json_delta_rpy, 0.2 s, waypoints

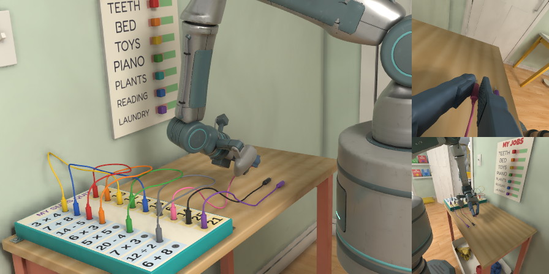R 383 -255 68, -50 -71 -50, -84 53 9, 10. Base. Camera 187 1064 535, 23 -93 -29, -97 -22 -5

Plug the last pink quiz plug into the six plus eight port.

{"arm": {"position": {"x": 1.5, "y": 14.0, "z": 26.6}, "rotation": {"roll": 4.1, "pitch": -2.8, "yaw": -9.1}, "grip": 0.00}, "base": {"forward": 0.2, "left": -0.1, "turn_left": 0.0}}
